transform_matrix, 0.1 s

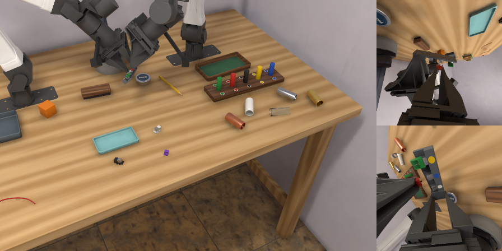R 190 10 108, 25 58 -77, -25 -73 -63, 25. L 236 7 149, -24 -74 -63, 82 -51 28, 11. Camera 1088 -295 756, -64 36 -68, 47 88 3
right matrix: 0.935 -0.252 0.251 0.190 -0.353 -0.731 0.584 0.010 0.036 -0.634 -0.772 0.108; gripper: 0.025
left matrix: 0.528 0.815 -0.238 0.236 0.451 -0.506 -0.735 0.007 -0.720 0.281 -0.635 0.149; gripper: 0.011

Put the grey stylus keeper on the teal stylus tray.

right matrix: 0.935 -0.252 0.251 0.191 -0.353 -0.731 0.584 0.010 0.036 -0.634 -0.772 0.108; gripper: 0.015
left matrix: 0.528 0.815 -0.237 0.236 0.451 -0.506 -0.736 0.005 -0.720 0.281 -0.635 0.149; gripper: 0.001
